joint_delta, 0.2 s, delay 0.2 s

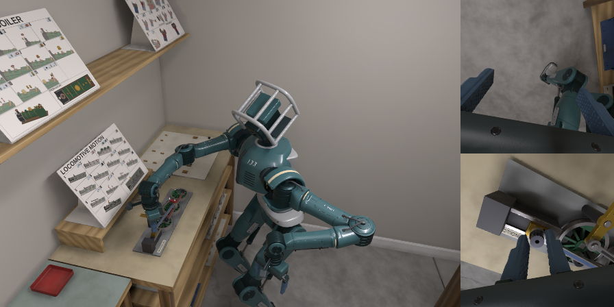R joints 88 -6 -83 45 -96 94 -133, 559 43 83, 0 0 -100, 8 -100 0, 23. L joints 90 122 -101 141 -98 83 -135, 189 420 33, 0 0 -100, 42 -91 0, 110. Torso joints 357. Base. Camera 638 1092 1107, -32 -78 -54, -93 36 2

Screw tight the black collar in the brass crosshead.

R504500491500508497208488 B500500500
